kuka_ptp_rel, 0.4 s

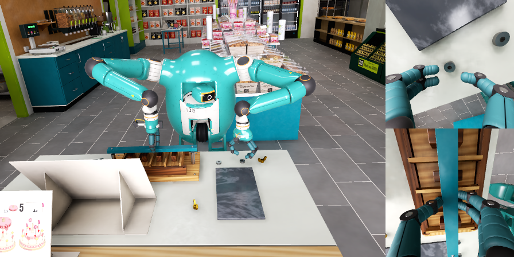R joints 105 68 -99 118 99 -72 -112, 390 -199 111, -8 -4 -100, -100 -1 8, 23, tips 0 -20 145, 12 21 146, -12 21 146. L joints 72 66 -75 128 -106 80 -42, 344 198 31, -1 1 -100, -50 -87 -1, 36, tips 0 28 129, 12 -26 131, -12 -26 130. Torso joints 468. Base. Camera 1518 65 696, -91 -7 -40, -5 100 -5

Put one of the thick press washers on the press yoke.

R: PTP_REL {A1 -1.14, A2 -0.60, A3 -0.32, A4 -0.30, A5 -1.22, A6 0.81, A7 0.31}
R: GRIP(8.6)
L: GRIP(36.9)
